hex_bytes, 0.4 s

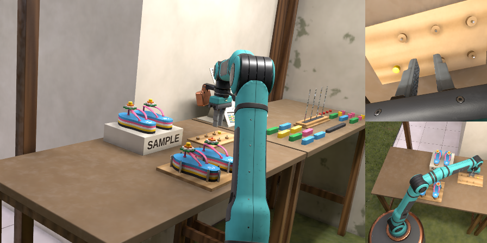R 200 453 1817, -1 100 0, -61 -1 -79, 24. Camera 526, 3 25 97, 99 -11 0

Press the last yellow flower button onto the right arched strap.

6F55628A5800800800C87
